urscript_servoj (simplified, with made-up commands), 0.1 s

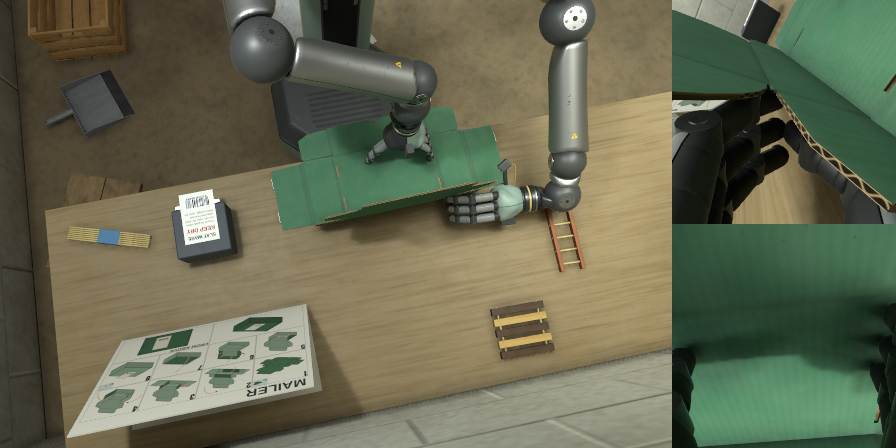R joints 95 3 -115 93 -64 -1 90, 486 34 879, 9 1 -100, 0 100 1, 126, tips 0 -73 146, 23 72 147, 0 73 147, -23 71 148. L joints 65 26 -102 33 -7 83 79, 645 122 912, -10 -98 -18, -42 20 -88, 0, tips 0 9 145, 23 -8 148, 0 -6 147, -23 -2 146. Torso joints 771. Base. Camera 846 -193 2009, -19 4 -98, 19 98 0
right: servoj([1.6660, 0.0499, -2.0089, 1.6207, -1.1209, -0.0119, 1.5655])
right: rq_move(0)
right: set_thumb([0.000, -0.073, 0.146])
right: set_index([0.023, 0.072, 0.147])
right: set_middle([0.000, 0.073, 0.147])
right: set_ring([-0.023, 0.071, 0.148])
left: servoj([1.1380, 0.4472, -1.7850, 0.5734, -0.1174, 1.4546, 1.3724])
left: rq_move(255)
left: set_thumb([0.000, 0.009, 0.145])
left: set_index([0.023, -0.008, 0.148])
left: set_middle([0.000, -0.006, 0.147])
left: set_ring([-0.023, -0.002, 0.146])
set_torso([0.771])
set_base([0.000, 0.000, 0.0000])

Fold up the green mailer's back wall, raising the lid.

right: servoj([1.6555, 0.0598, -2.0507, 1.7513, -1.0776, -0.2687, 1.6686])
right: rq_move(3)
right: set_thumb([0.000, -0.070, 0.147])
right: set_index([0.023, 0.075, 0.146])
right: set_middle([0.000, 0.073, 0.146])
right: set_ring([-0.023, 0.073, 0.147])
left: servoj([1.1460, 0.4886, -1.7932, 0.6572, -0.1123, 1.4048, 1.3126])
left: set_thumb([0.000, 0.006, 0.144])
left: set_index([0.023, -0.003, 0.145])
left: set_middle([0.000, -0.002, 0.146])
left: set_ring([-0.023, -0.003, 0.145])
set_torso([0.769])
set_base([0.000, 0.000, 0.0004])
